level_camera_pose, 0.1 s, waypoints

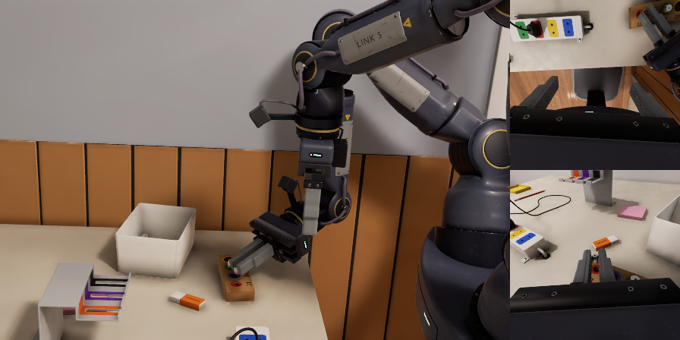R 3 545 1070, -73 33 -60, -64 0 77, 10. L 105 388 950, 0 100 0, 10 0 100, 110. Camera 604, 2 33 95, 100 -5 0
R501636518427533440436500577010 L526597487500600500510500600110

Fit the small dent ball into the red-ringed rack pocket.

R501637517427531440437500577008 L527597487
